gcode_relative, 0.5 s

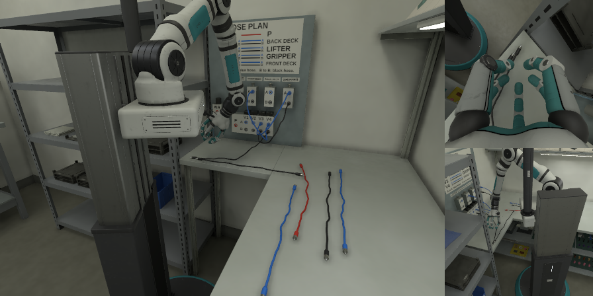R 160 446 126, -57 14 -81, 47 86 -18, 38, tips 0 -27 147, 26 -8 147, 16 22 147, -16 22 146, -26 -9 147. Base. Camera 224 -713 530, 1 93 -37, 100 -2 -2

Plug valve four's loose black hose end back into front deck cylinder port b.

G91 G1 X-70.3 Y18.1 Z-51.8 A-1.0 B-2.4 C1.3 S43.5
M100 (thumb) 0.0 -1.5 0.0
M100 (index) 1.3 -0.5 -0.1
M100 (middle) 1.0 1.1 0.0
M100 (ring) -1.7 1.8 0.9
M100 (little) -1.0 -0.6 0.0
